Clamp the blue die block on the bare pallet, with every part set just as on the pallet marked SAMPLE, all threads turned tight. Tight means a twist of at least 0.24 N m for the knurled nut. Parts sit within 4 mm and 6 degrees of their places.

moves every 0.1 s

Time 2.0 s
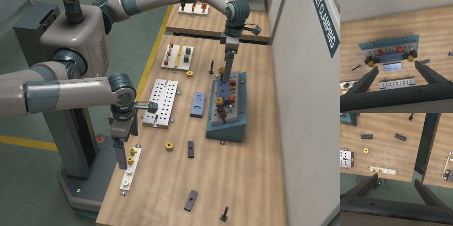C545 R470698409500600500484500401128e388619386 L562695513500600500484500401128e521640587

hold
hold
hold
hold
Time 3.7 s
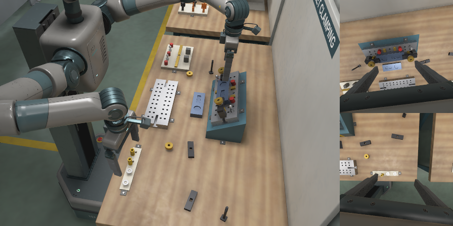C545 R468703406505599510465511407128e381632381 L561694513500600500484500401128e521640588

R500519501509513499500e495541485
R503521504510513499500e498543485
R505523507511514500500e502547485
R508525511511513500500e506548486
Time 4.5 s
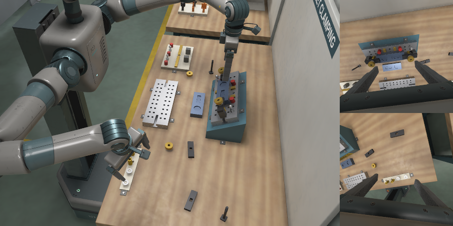C545 R473719412511594533441532426128e383661372 L561694513500600500484500401128e521640588

R524523532511508504500
R527521537510507504500e540551494 Le500501497
R529518541509506505500e546546496
R531515544508505505500e550538499
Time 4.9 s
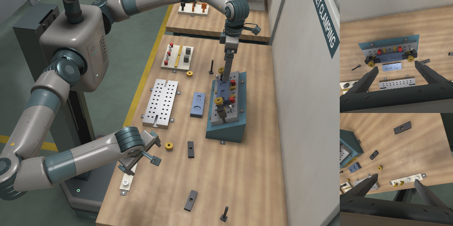C545 R482727422510590543433537436128e394677370 L561694513500600500484500401128e521640588

R532512547507504506500e556534502
R532509549505503506500e560528505
R532507551503501506500e564522508
R530504552501500506500e566515511
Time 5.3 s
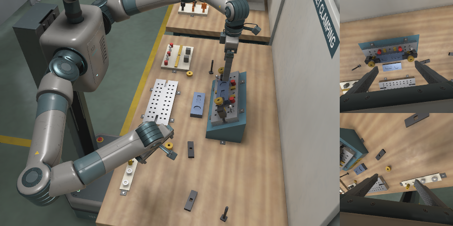C545 R492731438504587548428536441128e413687371 L561694513500600500484500401128e521640588

R529501551499500506500e565507513
R526498550497500505500e565500516
R524496548495500505500e565494519
R522495546493500504500e563488521
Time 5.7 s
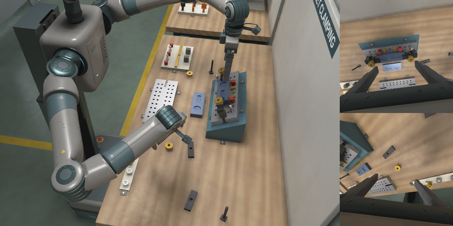C545 R502731454498589546426530440128e434688376 L561694513500600500484500401128e521640588

R521494544492500504500e561482523
R519493541491500503500e557478524
R517492537490500502500e552474525
R515492533488501501500e549470526
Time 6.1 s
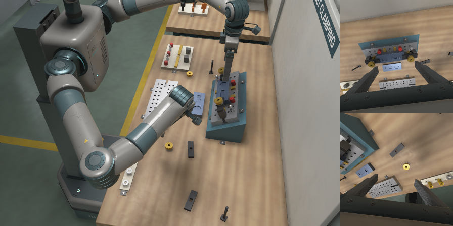C545 R508730468494593537425520437128e453682384 L561694513500600500484500401128e521640588

R513491529488501501500e545470527
R512492525487502500500e541470528
R512490521488502499500e535466527
R510492518488502498500e531466527
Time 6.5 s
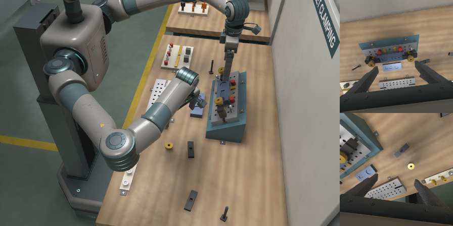C545 R513727476494597524423511437128e467671393 L561694513500600500484500401128e521639588

R509492515488502498500e528468527
R508492512489502498500e523471524
R507492510489503498500e521473524
R506493508491503498500e516476520
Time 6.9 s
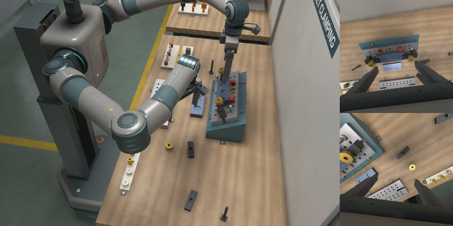C545 R516725481496599511422504438128e474661400 L561694513500600500484500401128e521640588

R505493507492502498500e514478519
R505494505493502498500e510482514
R504495503494501498500e509486513
R502496502495501498500e507489511
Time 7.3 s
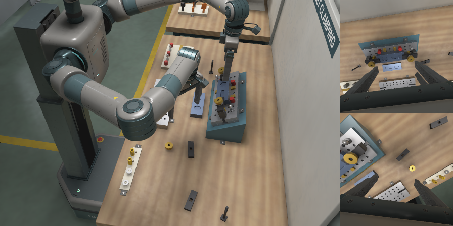C545 R518723482499600503421501439128e478654406 L561694513500600500484500401128e521640588

R501497502
hold
hold
hold
hold
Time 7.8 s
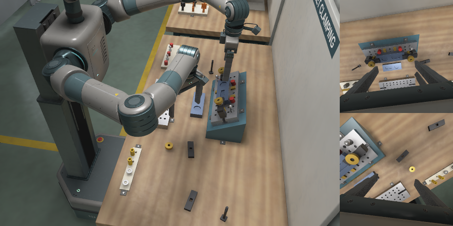C545 R518723482500600500420500440128e479652407 L561694513500600500484500401128e521640588

hold
R499498501
R498498502
hold
R498498502
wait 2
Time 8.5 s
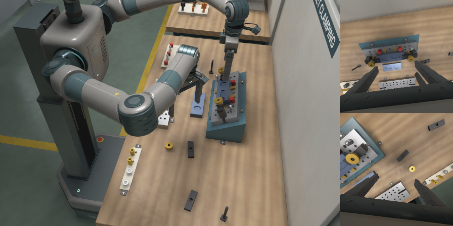C545 R518722483500600500420500440128e479652407 L561694513500600500484500401128e521640588

hold
R501493495500500500460 L497501510500497500460
R504487488500499500460 L496504519500494500460
R506480480500498500460 L494506530500489500460
